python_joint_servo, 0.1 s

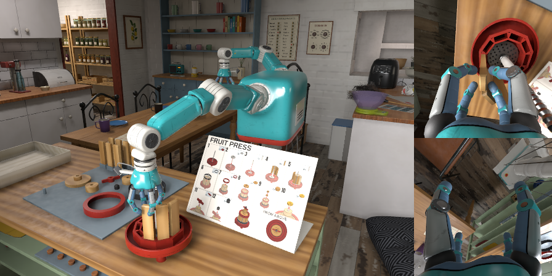R joints 103 78 -82 115 -67 90 147, 393 -281 318, 0 0 -100, 0 100 0, 126, tips 0 -73 123, 72 0 123, 0 72 123, -72 0 123. L joints 24 106 -86 39 -26 70 -105, 126 863 161, 2 1 -100, 84 -55 1, 32, tips 0 22 123, 22 0 123, 0 -23 123, -23 0 123. Torso joints 513. Base. Camera -384 1484 632, 43 -85 -31, -89 -45 0
right.servo_j([1.790, 1.361, -1.425, 2.001, -1.168, 1.573, 2.572])
right.gripper.move(0.126)
right.move_thumb(0.000, -0.073, 0.123)
right.move_index(0.072, 0.000, 0.123)
right.move_middle(0.000, 0.072, 0.123)
right.move_ring(-0.072, 0.000, 0.123)
left.servo_j([0.412, 1.848, -1.502, 0.680, -0.462, 1.221, -1.840])
left.gripper.move(0.032)
left.move_thumb(0.000, 0.022, 0.123)
left.move_index(0.022, 0.000, 0.123)
left.move_middle(0.000, -0.023, 0.123)
left.move_ring(-0.023, 0.000, 0.123)
torso.move(0.513)
base.move(0.000, 0.000, 0.000)

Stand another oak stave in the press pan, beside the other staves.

left.servo_j([0.436, 1.880, -1.480, 0.670, -0.499, 1.272, -1.832])
left.move_index(0.023, 0.000, 0.123)
